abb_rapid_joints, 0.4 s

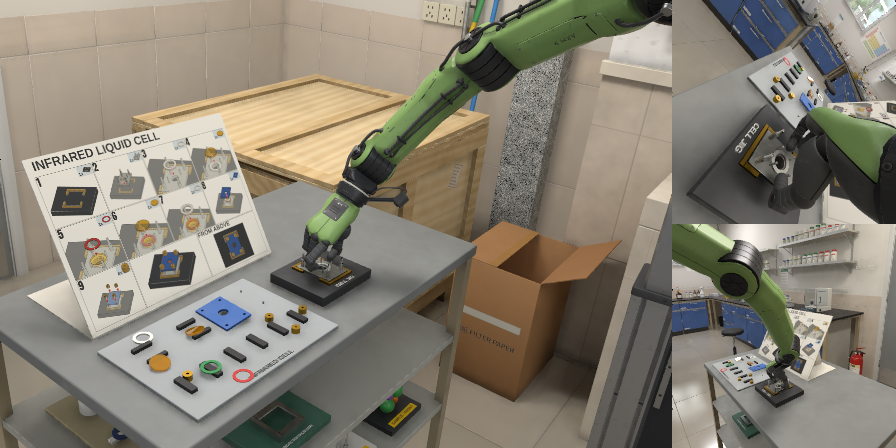R joints -43 53 46 28 46, 98 -657 31, -2 -25 -97, 100 -5 -1, 22, tips 16 21 107, 17 71 108, 6 45 63, -10 43 56. Torso joints 920. Base. Camera 1070 -47 658, -78 -47 -42, -54 84 7
MoveAbsJ [-43.2,53.5,46.0,27.6,45.9], vmax, fine, tool0;
g_MoveTo 21.9;
Set_thumb [16.1,21.2,106.7];
Set_index [16.8,70.7,107.7];
Set_middle [6.4,45.5,62.5];
Set_ring [-10.0,43.3,56.2];
Set_torso [919.9];
Set_base [0.0,0.0,0.0];

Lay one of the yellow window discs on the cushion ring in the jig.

MoveAbsJ [-56.1,66.5,55.4,30.2,54.1], vmax, fine, tool0;
g_MoveTo 20.8;
Set_thumb [16.3,22.2,106.7];
Set_index [17.3,70.7,107.4];
Set_middle [6.4,44.5,68.5];
Set_ring [-10.0,40.1,63.7];
